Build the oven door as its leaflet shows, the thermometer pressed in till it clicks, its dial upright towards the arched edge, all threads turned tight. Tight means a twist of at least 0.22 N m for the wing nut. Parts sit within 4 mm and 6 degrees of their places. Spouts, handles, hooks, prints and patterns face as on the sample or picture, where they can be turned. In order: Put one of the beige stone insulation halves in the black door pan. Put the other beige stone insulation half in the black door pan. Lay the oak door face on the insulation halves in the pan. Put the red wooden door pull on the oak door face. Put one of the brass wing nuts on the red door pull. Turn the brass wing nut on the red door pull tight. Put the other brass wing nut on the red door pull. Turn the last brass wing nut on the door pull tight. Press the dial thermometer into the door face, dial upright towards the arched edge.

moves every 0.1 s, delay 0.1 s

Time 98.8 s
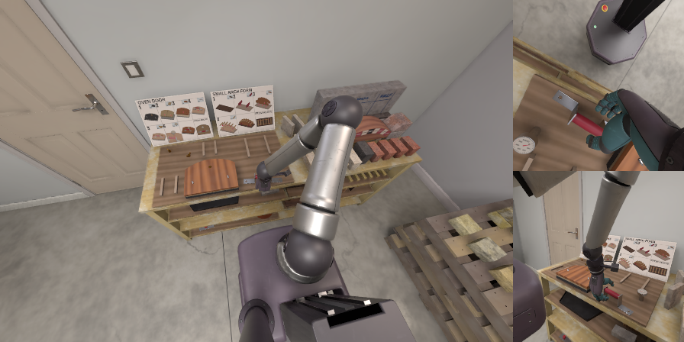C556 R513700374496562578503579438050t515515624i521579625m504580626r487579622l472582609e556571342

R498517516
R499517517
R499516517
R499512514
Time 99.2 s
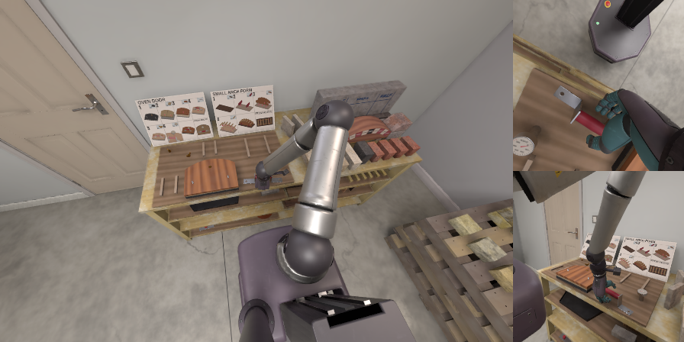C556 R513706379497561579503579439050t515515624i521579625m504580626r487579622l472582609e555576345

R500509511e500511505
hold
hold
hold
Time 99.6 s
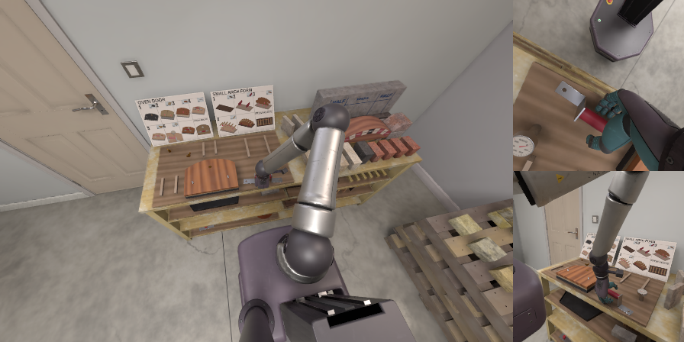C556 R513709383497561579503579439050t515515624i521579625m504580626r487579622l472582609e554580347

Rt500506500i500495500m500495500r500495500l500495500
hold
Rt500506500m500494500r500495500
Rt500505500i500496500m500494500r500495500l500495500
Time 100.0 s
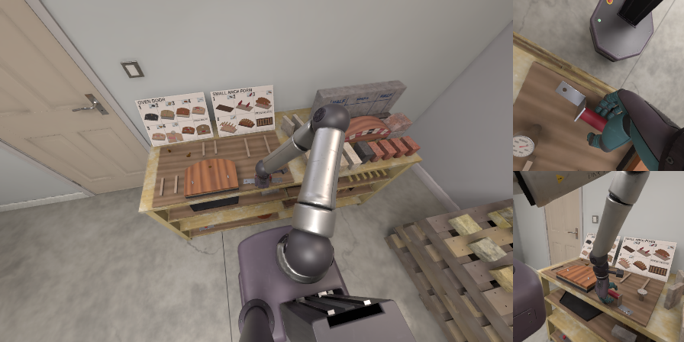C556 R513709383497561579503579439040t515520624i521575625m504575626r487575622l472578609e554580347

Rt500504500i500496500m500494500r500494500
Rt500504500i500496500m500494500r500494500l500495500
Rt500504500i500496500m500494500r500494500l501495500
Rt500504500i500496500m500494500r500494500l501495500
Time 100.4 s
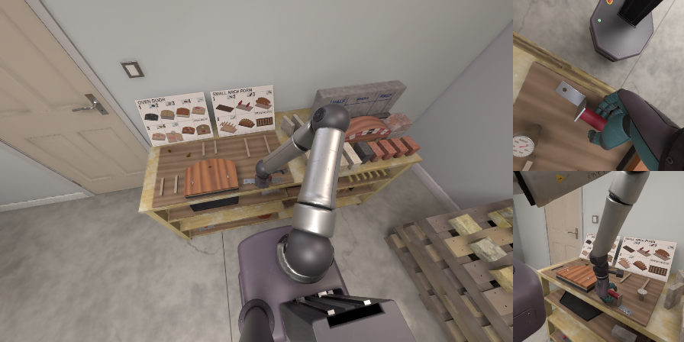C556 R513709383497561579503579439030t515524625i521570625m504568626r487568622l472572609e554580347

Rt500505500i500496500m500494500r500494500l500495500
Rt500505500i500496500m500499499r500499500l500495500
Rt500500499i500496500l500495500
Rt500500499i500496500l500494500
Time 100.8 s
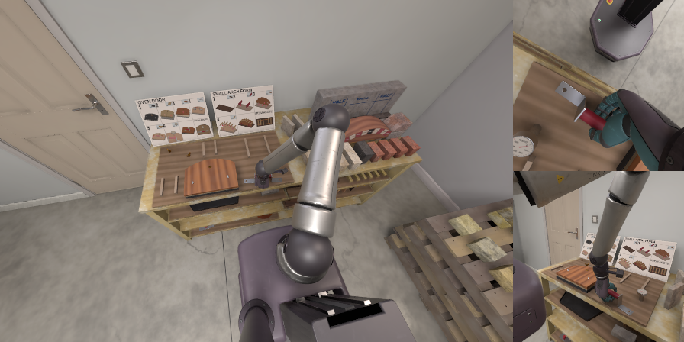C556 R513709383497561579503579439022t515528625i521565625m504565626r487565622l472566609e554580347

Rt500507498i500498499m500497499r500498499l500496500
Rt502518496i500494498m500494499r501497499
Rt503527491i500488496m500491497r501496499
Rt503528490i499486496m500491497r501495499l500499500
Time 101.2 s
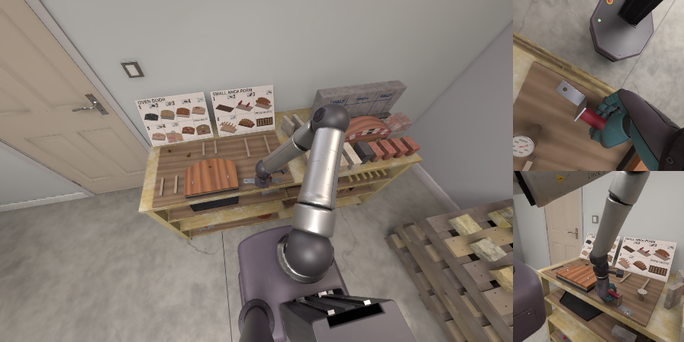C556 R513709383497561579503579439020t515530624i521565625m504565626r488565622l472561609e554580347

Ri499486495m500490496r500495498l501498499
R500499499t499509497i499488496r500497499
Rt501509497i500491497
Rt501510496m500498500l500499500
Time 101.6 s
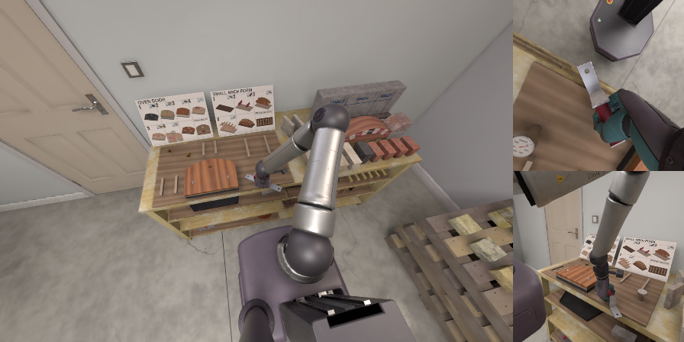C556 R513709383497561579503579439000t517548619i520557623m504555622r488560620l473560609e554580347

Rt502512494i500491497m500498500
Ri499490496m500497500r500499500
Ri499489497
Rt501509496i500492497
Rt500503499i500497499m500501500l500499500
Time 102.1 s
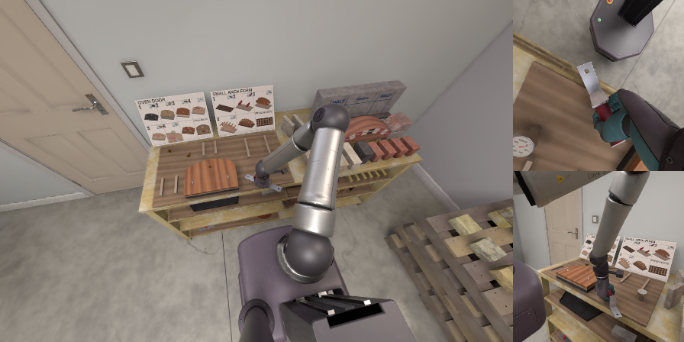C556 R512709383497561579503579439000t517549619i520558624m504553622r488559621l472561609e554580347

Rt500499500i500501500m500502500r500502500l500501500
Rt500497500i500503500m500505500r500504500l500503500
Rt500495500i500504500m500506500r500506500l500504500
Rt498474504i500518501m500519502r500517501l499514501
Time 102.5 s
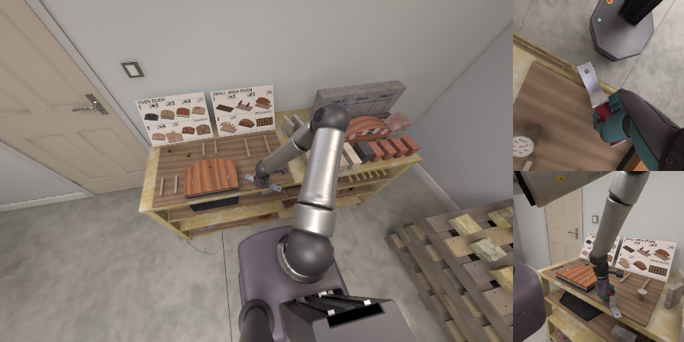C556 R512709383497561579503579439000t517547619i521561624m504555622r488561621l472562609e554580347

Rt498471504i500524500m500521502r500518501l501515500
Rt498476504i500523499m500517502r500512500l501515500
Rt499488502i500510500l501508499
Rt500495501i500496501r500501500
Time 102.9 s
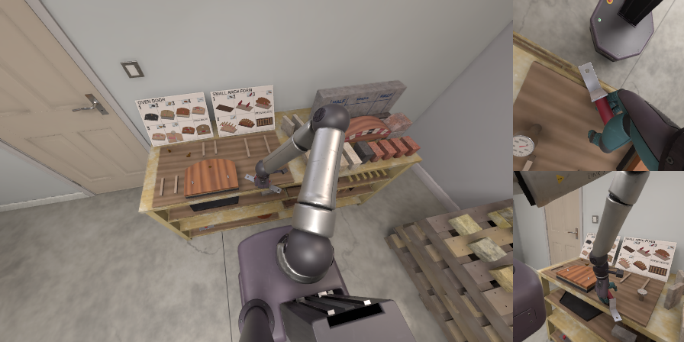C556 R512709383497561579503579439045t515520623i521585625m504576624r488579622l472578610e554580347

Ri500491501
Rt500499500m500501500
Rt500499500
R501497496
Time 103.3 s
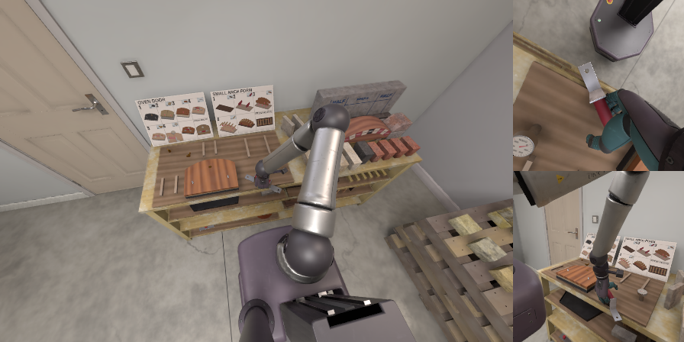C556 R512709383497561579503579439049t515515624i521580625m504579625r488580621l472582609e554580347

R501493493
R501487487
R501482481
R501478477
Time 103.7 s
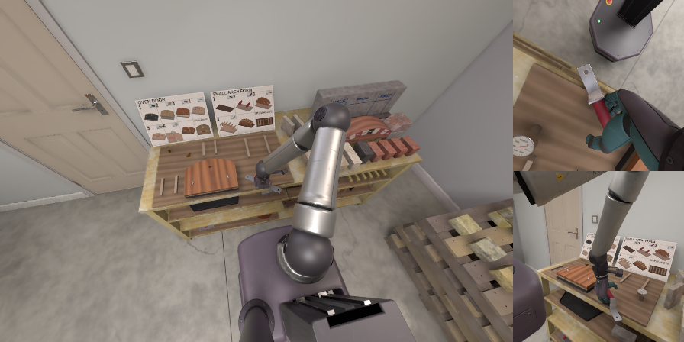C556 R513707381497561579503579439050t515515624i521579625m504579625r488580621l472582609e554579346

R501477476
R501480480
R502485484
Re504493495
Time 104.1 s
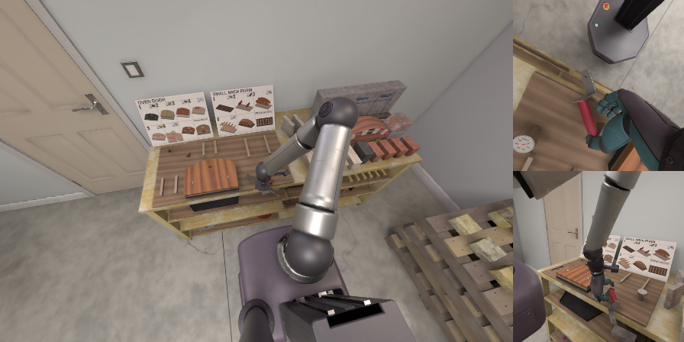C556 R513701374497561579503579439050t515515624i521580625m504580625r488580621l472582609e555572343

R501495495
hold
hold
hold
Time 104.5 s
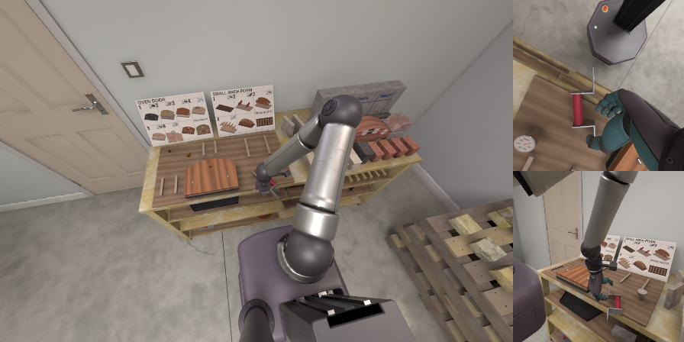C556 R513699372497561579503579439050t515515624i521579625m504580625r488580621l472582609e556570342

R503497502492506503500t500505500i500495500m500495500r500495500l500495500e511499497
R506495505485512506500
R508494509477518510500m500495500r500495500e538511492
R509495511472522512500t500505499i500498499m500499500e551528493
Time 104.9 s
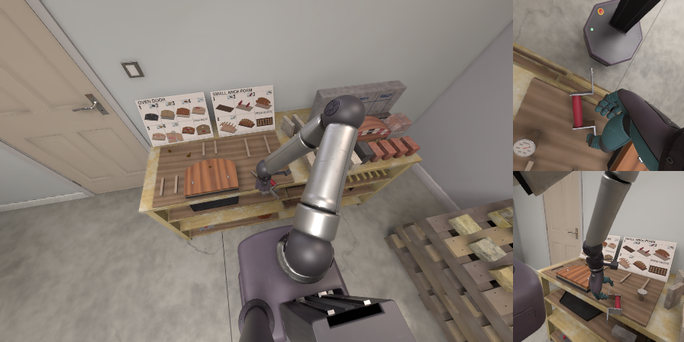C556 R514699373499566575499575434043t515518624i521576625m504576625r488576622l472578609e558570341

R509497511469524514500t501514498i500493499m500497500
R509499511467525516500t500505499i500497500m500499500
R509501511467525516500t500496501i500501501
R510503512467526516500m500501500
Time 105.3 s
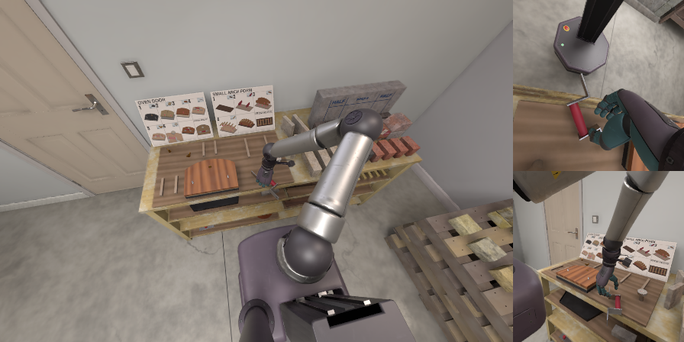C556 R517698375506586551472550418029t516528623i521570625m504573625r488574622l472577609e574580339

R511505512467526515500
R512507512468526515500t500498500
R513511512470524514500
R514515512473521512500
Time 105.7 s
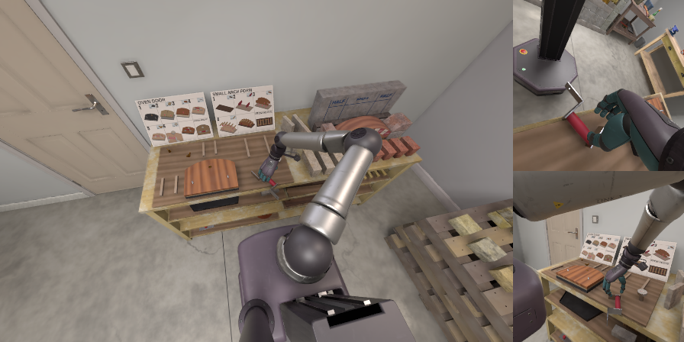C556 R520700378499599516443512419039t515520625i521573626m504574625r488574622l472577609e582597340

R512515510479516509500
R508512506486511506500
R504507503492506503500
hold
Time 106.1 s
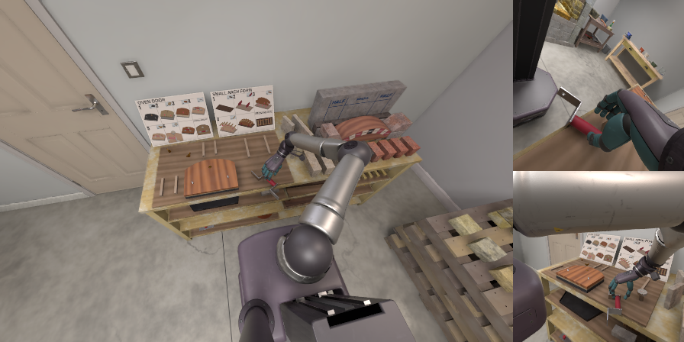C556 R524705381488599491428485432039t515520624i521573626m504574625r488574622l472577609e583612341

hold
hold
R500499499
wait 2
R500501499
R499503499
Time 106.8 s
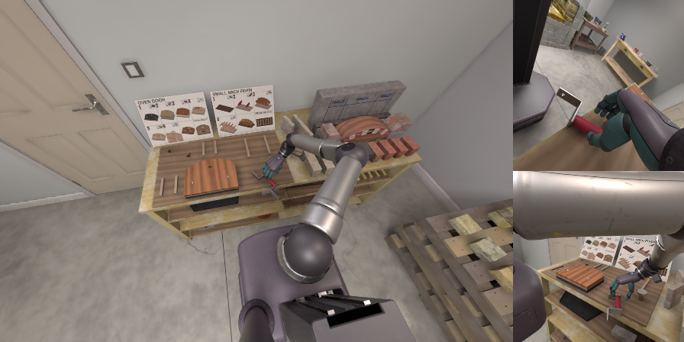C556 R524706381487598488427482434039t515520624i521573626m504574625r488574622l472577609e582613341

R498508498501500499500
R497512497502500499500
R497515496
R497516496502500499500
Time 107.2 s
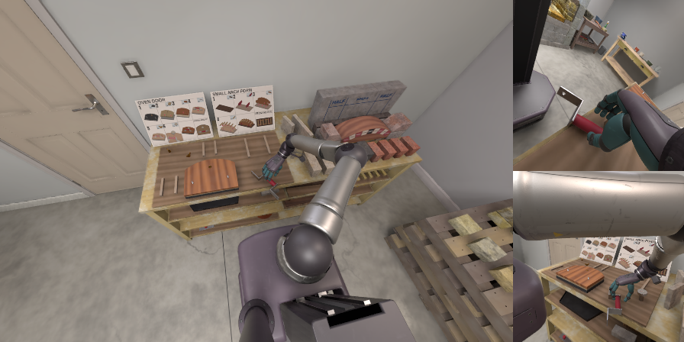C556 R524708381488599489426483434039t515520624i521573626m504574625r488574622l472577609e582614341

R498516497
R498514498501500499500
R498513498e498512501
R498511498
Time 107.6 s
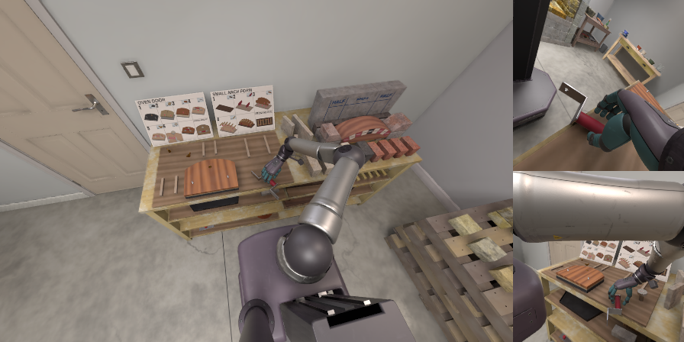C556 R523713380489599490426485434039t515520624i521573626m504574625r488574622l472577609e581617342

R499510498
R500507498
hold
R500502499
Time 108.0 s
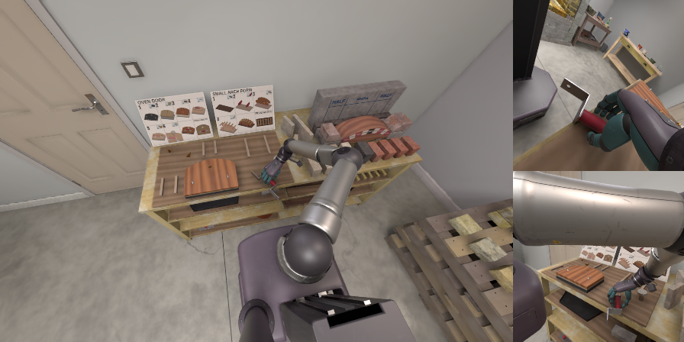C556 R523716380489599490426485434039t515520624i521573626m504574625r488574622l472577609e581619342

Rt500501500i500497500m500499500r500499500l500498500
Rt500505500i500494500m500496500r500495500l500495500
Ri500494499l500495500
Ri500494499m500496500r500495500l500495500
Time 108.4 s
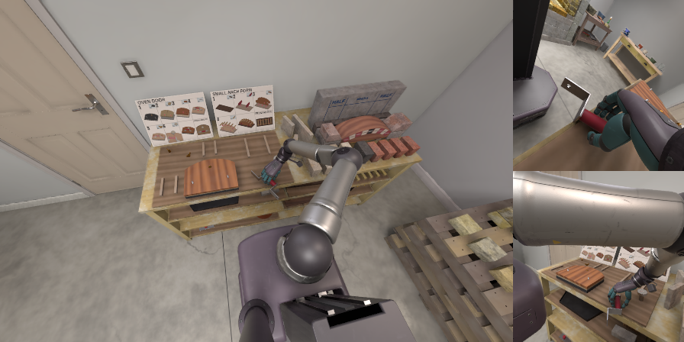C556 R523716380489599491426486434034t515521624i521569626m504572625r488571622l472574609e581619342

R499501498t500505500i500494500m500496500r500495500l500495500
Ri500501500m500496500r500495500l500495500
Rt500505500m500496500r500495500l501495500
Rt500505500m500496500r500495500l501495500
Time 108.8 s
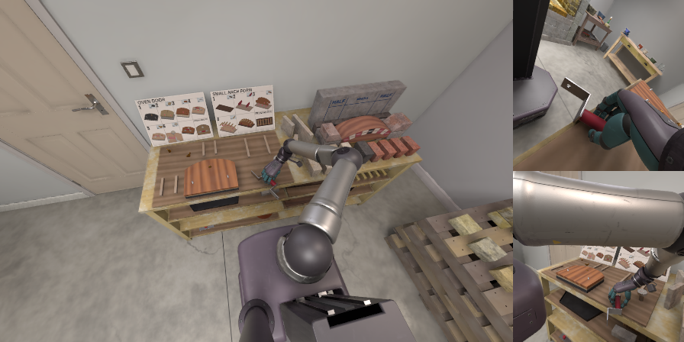C556 R523716380489599491426486434027t515525625i521567625m504567625r488566622l472568609e581619342

Rt500505500m500501500r499500500l500495500
Rt500506499i500497500m500499500r500499500l500499500
Rt501517495i500492498m500496498r500497499
Rt503526490i500487496m500493497
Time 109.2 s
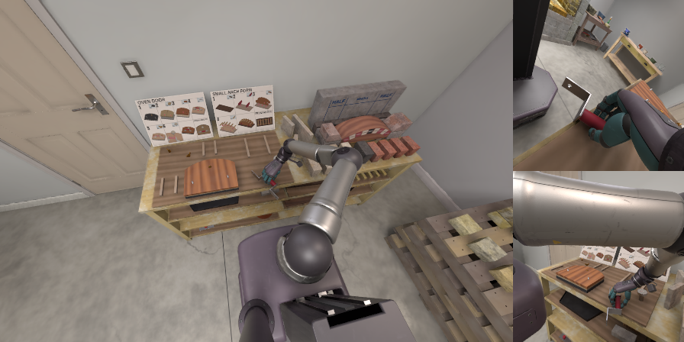C556 R523716380489599491426486434024t515528625i521567625m504566625r487565622l472563609e581619342

Rt503527490i500488496m500492497r500495498
Rt502527490i499487496m500491497l500498500
Rt501526490i499486496
Rl500499500
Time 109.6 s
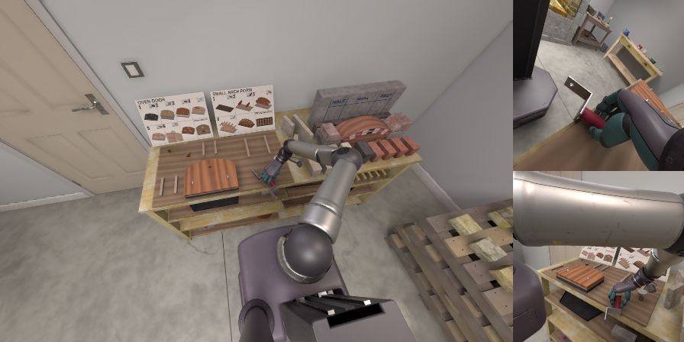C556 R523717380489599491426485434020t516530624i521566625m504565625r487564621l473563609e581620342

hold
hold
R499496501
R497492504501499500500
R494484508503498499500
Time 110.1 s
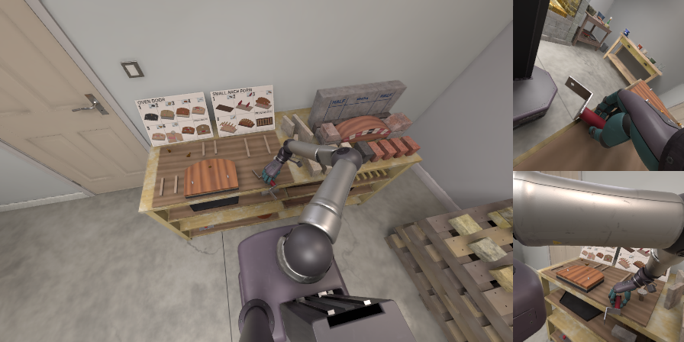C556 R523716380489599490426485434020t516530624i521566625m504565625r487563621l472563609e581620342

R491477512506496497500
R487471515510494496500
R483468516513492495500t500525491
R477466513516491494500
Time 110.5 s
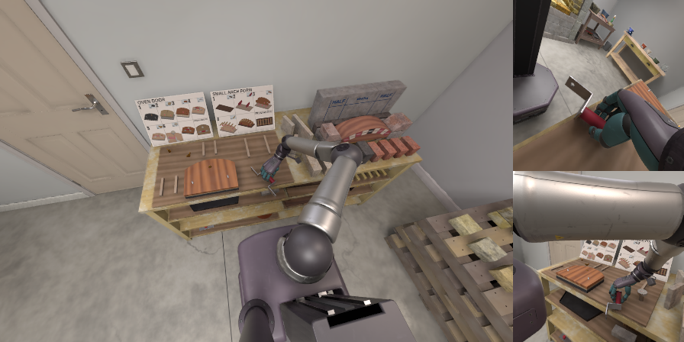C556 R521711383492600495428491431020t516530624i521566625m504565625r487563621l472563609e579615343

R471465508518490493500
R462466500520488492500
R455468494522487491500
R451472491523486491500e471453504
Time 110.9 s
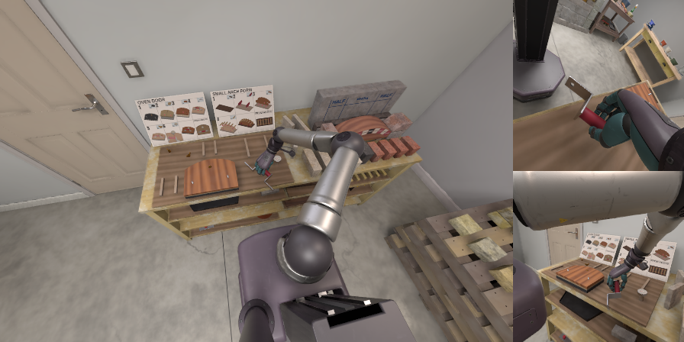C556 R513701387499599513436509424020t516530624i521566625m504565625r487563621l472563609e575602345

R449476489523486491500t499525491m501491497
R448480488523486491500
R448483488523486491500
R448485488523486491500
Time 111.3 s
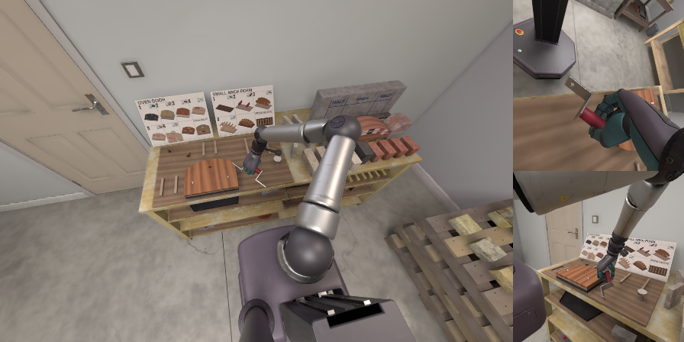C556 R497693386505593537450535421020t516530624i521566625m504565625r487563621l472563609e564587346

R449486489523486491500
R450488489523486491500
R450490489523486491500e429471492
R450492489523486491500e427476489
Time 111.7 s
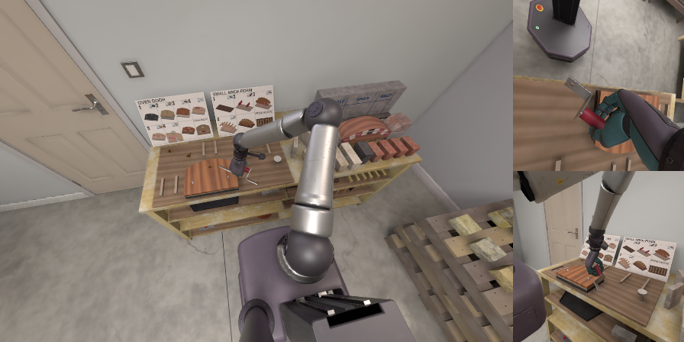C556 R481689384507580560467559426020t516530624i521566625m504565625r487564621l472563609e545574346

R450494489523486491500t498525490i500485495e425482486
R450495489523486491500e425488483
R450497490523486491500
R451499490523486491500
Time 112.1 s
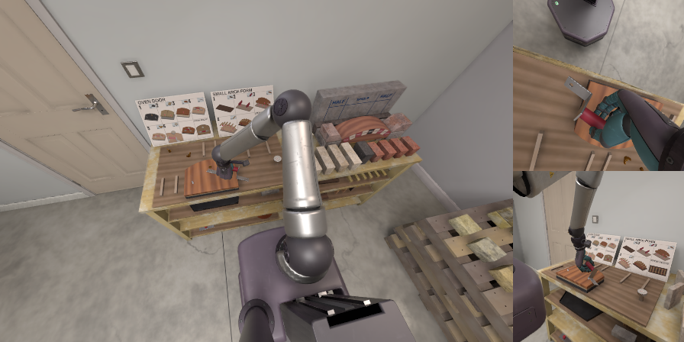C556 R466687382504561579485578440020t515530624i521566625m504566625r487564621l472563609e521568343

R451502491523485491500
R452506491523486492500
R454510491522486492500e441525484
R463511492518489494500
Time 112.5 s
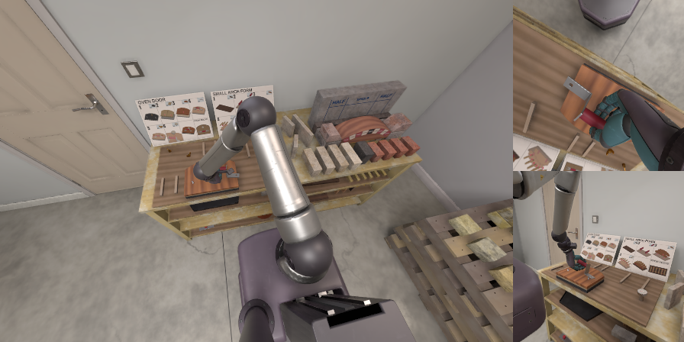C556 R450687380496540592502592460020t515530624i521566625m504566626r487564621l472563609e500569337

R473511494514492495500
R484509496509495497500
R492508498505497498500
R496505498
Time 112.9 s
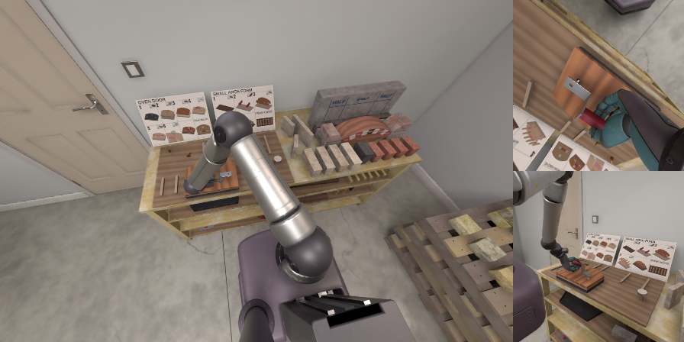C556 R439690378488524596511597477020t515530624i521566625m504566626r487564621l472563609e487577333

R499503499
R501501499
hold
hold
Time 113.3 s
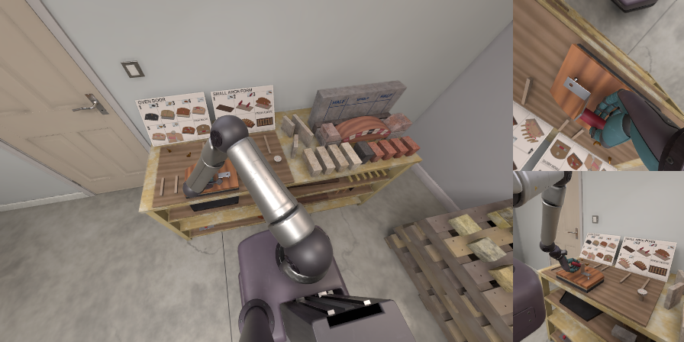C556 R438691378487522597512597479020t515530624i521566625m504566626r487564621l472563609e485579333

Rt499524491m500490496r501496499
hold
hold
R502498499
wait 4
R502500499
R502501499500499502500
R503503499500498503500
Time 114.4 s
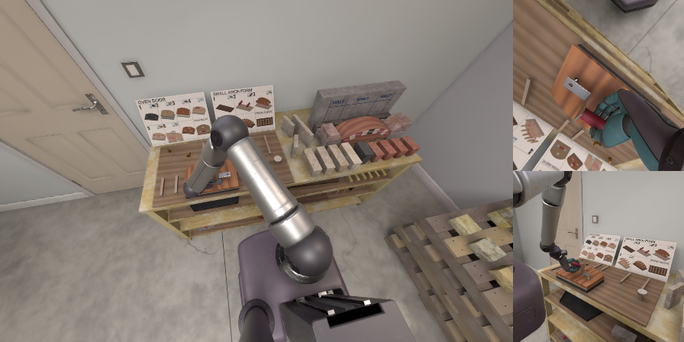C556 R438692378487523597512597479020t515530624i521566625m503566625r487565622l472563609e485578333

R504504498500498504500
R503505499
R502506499
R502507499m501489495
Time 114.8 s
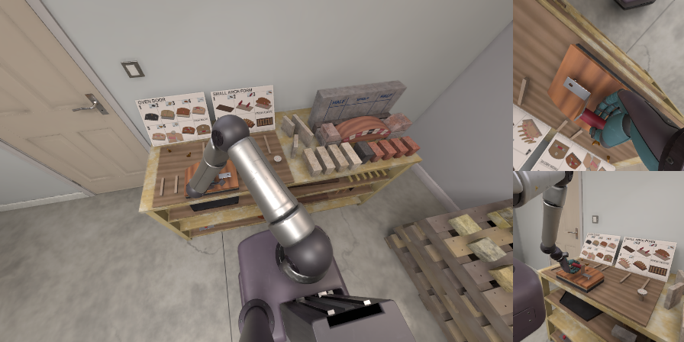C556 R438693378485522596509597479020t515530624i521566625m503566625r487565622l472563609e485579333

R501507499
R501506499
R501506499
R501505499
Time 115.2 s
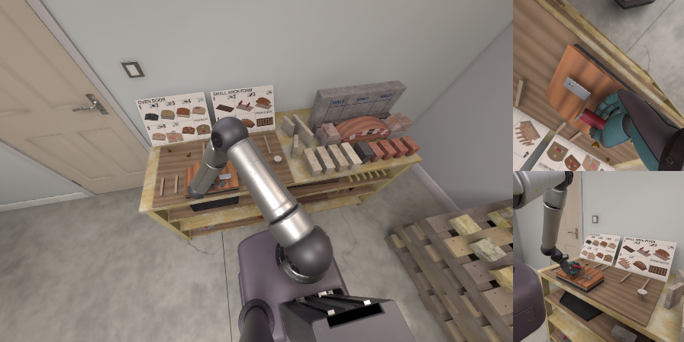C556 R439696378484522596509597479020t515530624i521566625m504566625r487565622l472563609e485581334

hold
R501501499
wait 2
R501500499
R501501499t500518494i499489497m501492497r500497499
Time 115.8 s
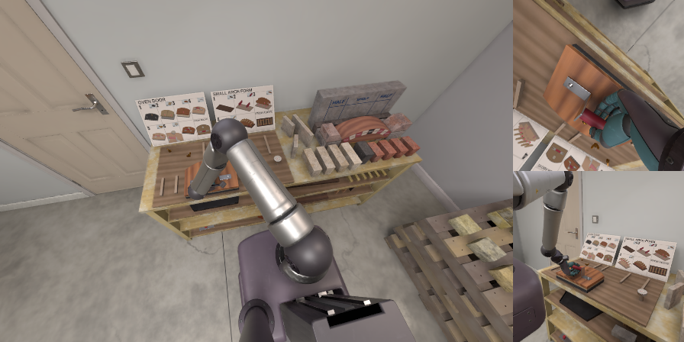C556 R438697378484522596509597479020t515530624i521565625m504565625r487564622l472563609e484582334

Rt500506498i500496499m500497499r500499500
R501501500498500499500t500499500i500501500m500501500r500501500l500501500
R502500500496500499500t500498500i500504500m500504500r500504500l500504500
R502499500493500498500t500496500i500506500m500506500r500506500l500506500
R502498500491500498500t500489500i500511500m500509500r500510500l500513500
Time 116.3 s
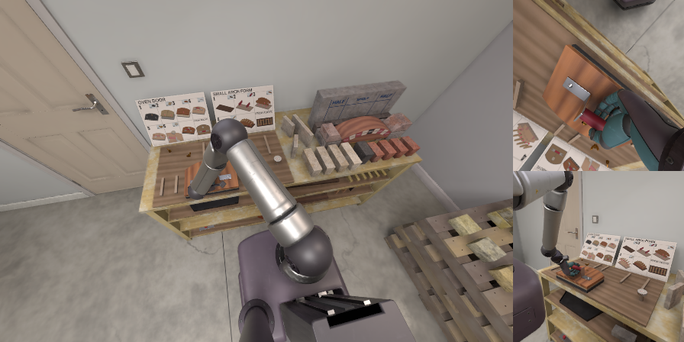C556 R438698378485524596510597478025t515527624i521567625m504567625r487566622l472564609e484582334

R501497499489500498500i500506500l500512500
R501496497488500498500t500494500m500506500l500508500
R501494495487500498500t500499500m500504500
R502491490487500498500m500501500
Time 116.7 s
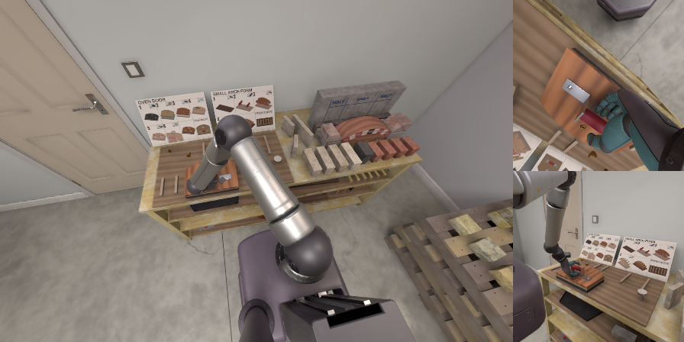C556 R439698378485534593512594467043t515517624i521575625m504575625r487575622l472577609e488580336

R502488485487500498500m500499500
R503484481488500498500
R504482479488500498500e519489505
R504483481490500498500e518490505
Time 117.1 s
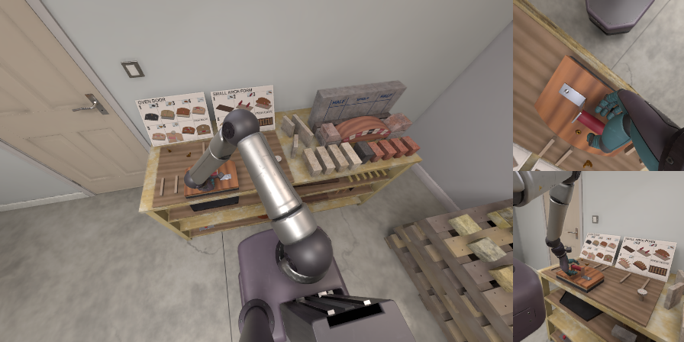C556 R439695374486547587514588455043t515518624i521575625m504576625r487576622l472578609e493577337

R503485484492500498500
R503490489
R502494494497500499500
hold
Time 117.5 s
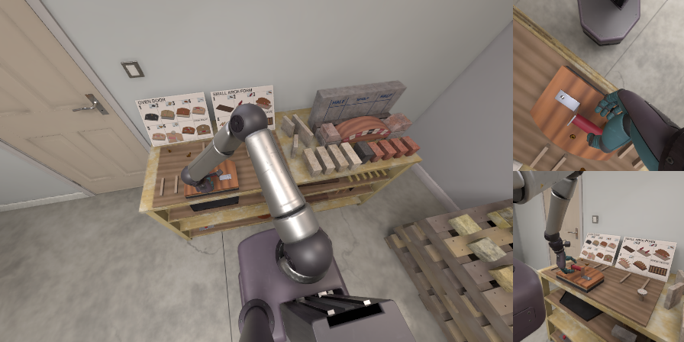C556 R440691368487556582516583446042t515518624i521575625m504576625r487576622l472578609e497574338

hold
hold
hold
R501489497
R502478493
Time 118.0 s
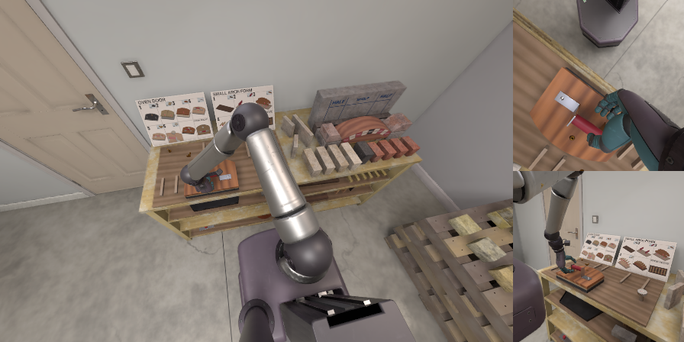C556 R440691368488557581516582445042t515518624i521575625m504576625r487576622l472578609e498574339

R504465483
R507460473
R508464468
R508474468
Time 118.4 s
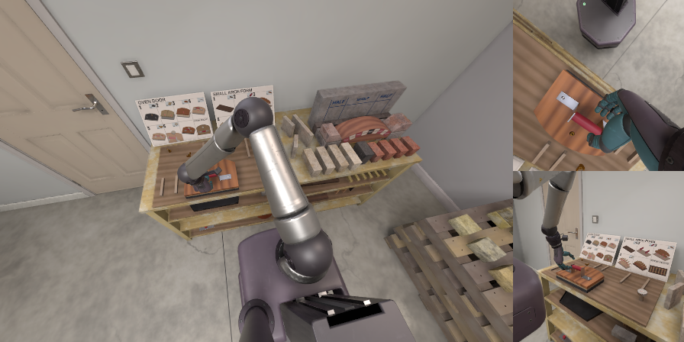C556 R441682364487557581516582445042t515518624i521575625m504576625r487576622l472578609e501567335

R506485477
hold
hold
hold
